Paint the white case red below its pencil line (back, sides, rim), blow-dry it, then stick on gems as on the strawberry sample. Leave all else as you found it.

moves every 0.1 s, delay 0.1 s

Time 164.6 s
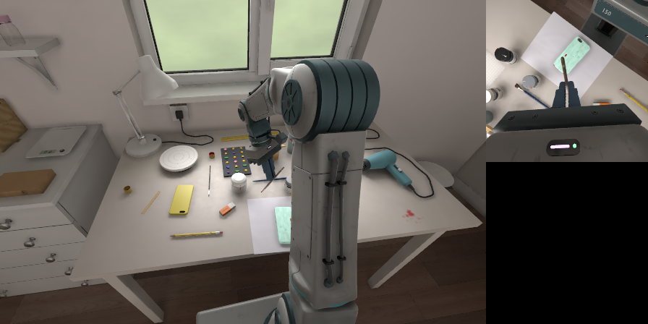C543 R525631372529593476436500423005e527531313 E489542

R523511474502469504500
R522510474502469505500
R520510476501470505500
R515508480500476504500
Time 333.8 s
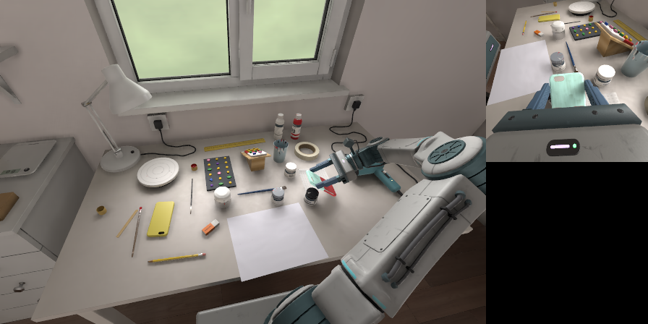C543 R565645387417556498498500600069e596565316 E489542

hold
hold
hold
R500500500500499500500
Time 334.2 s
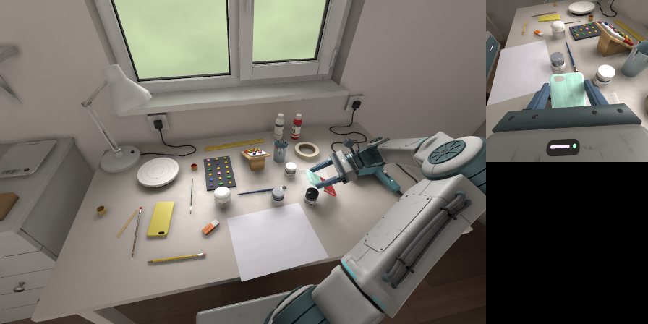C543 R565645387417556498498500600069e596565316 E489542

hold
R500500500500499500500
hold
R500500500500499500500
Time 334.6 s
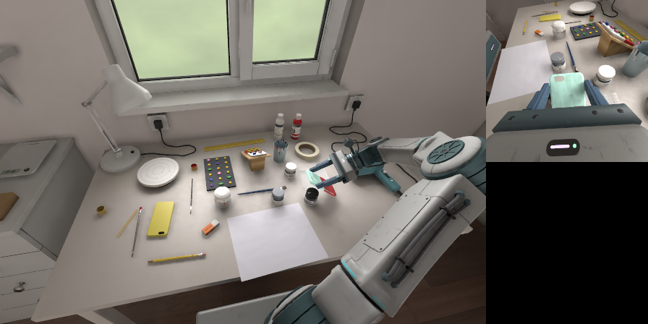C543 R565645387417556497496500600069e596566317 E489542

hold
R499499500500498500500
hold
R499500500500498500500
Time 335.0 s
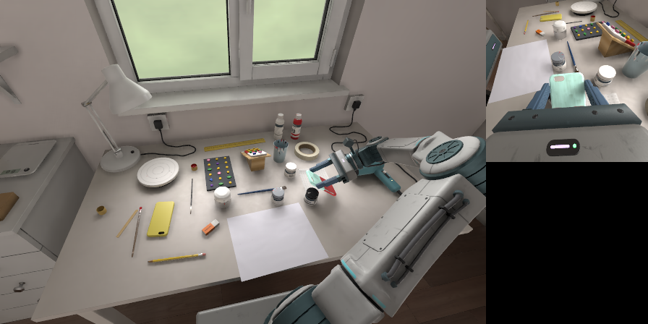C543 R565645387417556496495500600069e596566317 E489542

R500500500500498500500
R500500500500498500500
R500500500500498500500
R499500500500498500500
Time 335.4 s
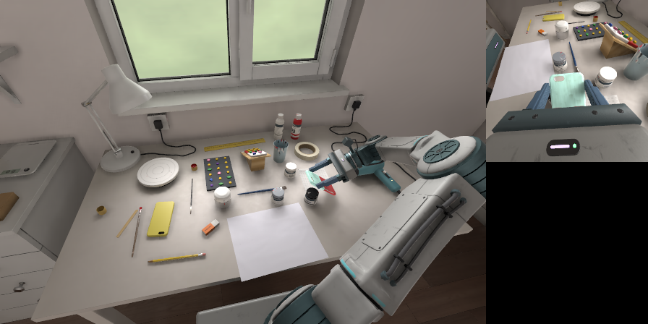C543 R565645387417556493492500600069e596567318 E489542

R499500500500498500500
R499500500500497500500
R499500500500497500500
R499500501500497500500
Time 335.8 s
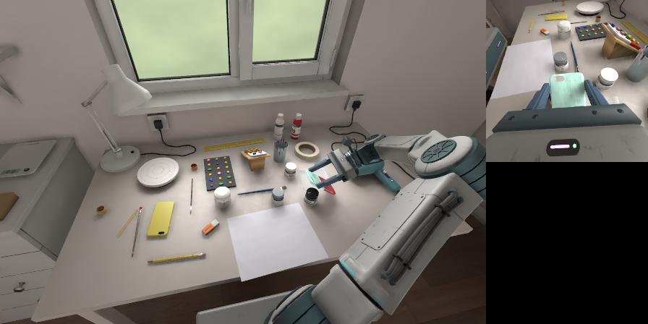C543 R565645387418556490489500599069e595567320 E489542

R500500500500497500500e502504501
R500500500500497500500
R500500500500497500500
R498499501500497500500
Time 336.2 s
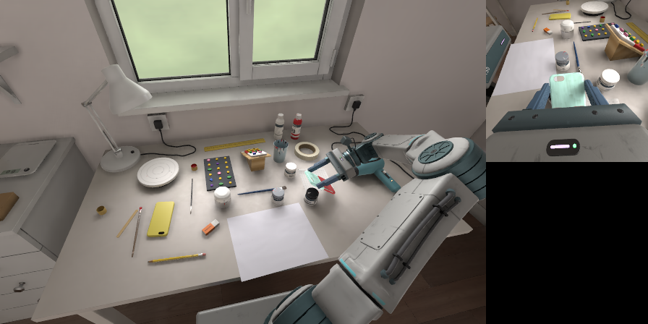C543 R564646387418556487484500599069e596569321 E489542

R499499500500497500500
R500500500500497500500
R499500500500497500500
R499500501500496500500
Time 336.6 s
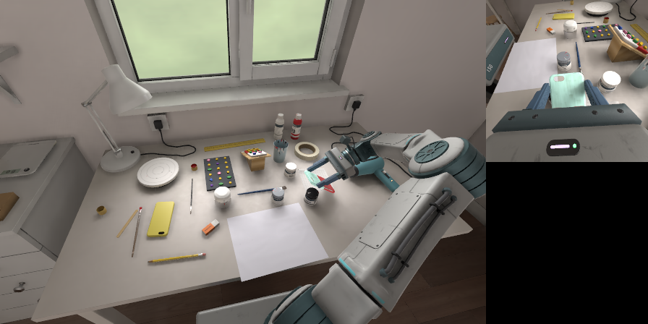C543 R564645388419556483480500598069e595570322 E489542

R499500501500496500500
R499500501500496500500
R499500500500496500500
R500500500500496500500
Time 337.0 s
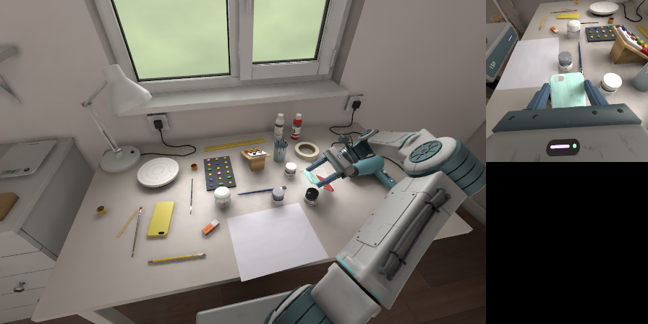C543 R564645388420556478474500597069e594572325 E489542

R500500500500496500500
R499500500500496500500
R499500500500496500500
R500500501500496500500
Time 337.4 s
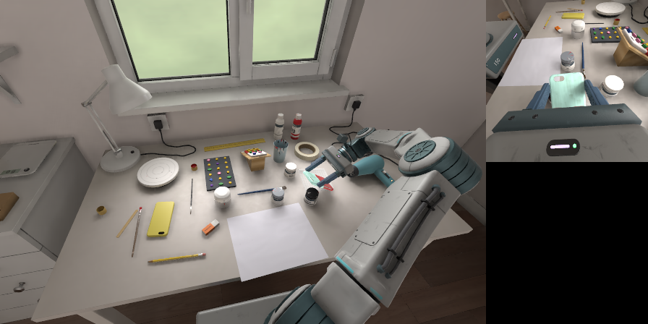C543 R563645388421556474469500595069e594573326 E489542

R500500500500496500500
R499500500500496500500
R499499501500496500500
R500499501500496500500
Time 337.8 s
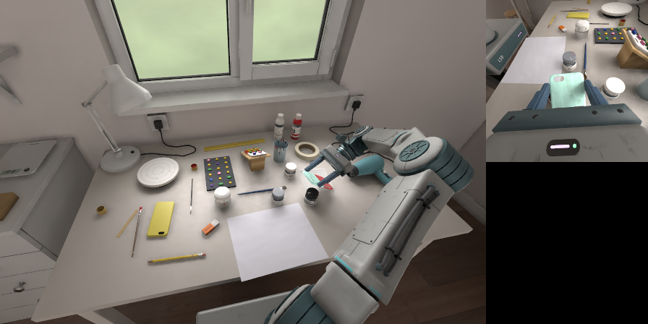C543 R563645388423556470463500593069e593574328 E489542

R500500500500496500500
R500500500500496500500
R499500501500496500500
R499500501500496500500
